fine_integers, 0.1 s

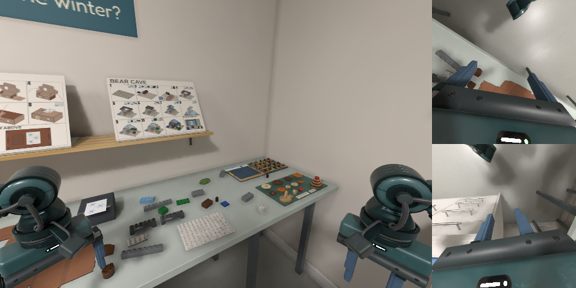R 357 -289 156, -1 0 -100, 77 63 -1, 45. L 361 291 152, 0 0 -100, -78 62 0, 110. Base. Head 0 16. Camera 123 0 501, 96 0 -27, 0 -100 0
35700,-28865,15584,-13433,-28302,49,4461,36055,29060,15219,13627,-28293,33,11000,0,0,0,-12,2724

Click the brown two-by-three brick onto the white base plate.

35645,-28870,15597,-13438,-28313,40,4461,36027,29067,15230,13627,-28289,25,11000,5944,-2290,942,-5,2726
